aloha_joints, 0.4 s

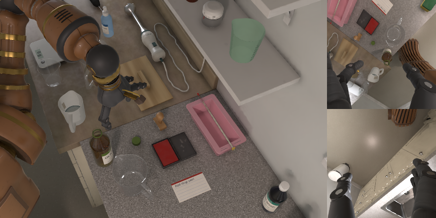R joints -3 147 115 -37 66 105, 435 -369 330, 0 0 -100, 0 100 0, 126, tips 0 -75 145, 23 74 147, 0 74 147, -23 74 147. L joints 23 134 126 -48 87 -75, 330 392 390, 4 10 -99, -19 -98 -10, 86, tips 0 57 146, 23 -102 129, 0 -47 147, -23 -102 129. Torso joints 777. Camera 633 -111 1257, -18 53 -83, 94 34 1
[0.397, 2.335, 2.200, -0.834, 1.517, -1.313, 0.68, 0.000, 0.057, 0.146, 0.023, -0.102, 0.129, 0.000, -0.047, 0.147, -0.023, -0.102, 0.129, -0.052, 2.559, 2.007, -0.642, 1.158, 1.827, 1.00, 0.000, -0.075, 0.145, 0.023, 0.074, 0.147, 0.000, 0.074, 0.147, -0.023, 0.074, 0.147, 0.777]

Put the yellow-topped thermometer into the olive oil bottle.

[0.169, 2.287, 2.121, -1.050, 1.344, -1.445, 0.44, 0.000, 0.043, 0.145, 0.023, -0.102, 0.129, 0.000, -0.028, 0.147, -0.023, -0.102, 0.129, -0.053, 2.558, 2.007, -0.643, 1.159, 1.827, 1.00, 0.000, -0.075, 0.145, 0.023, 0.074, 0.147, 0.000, 0.074, 0.147, -0.023, 0.074, 0.147, 0.777]
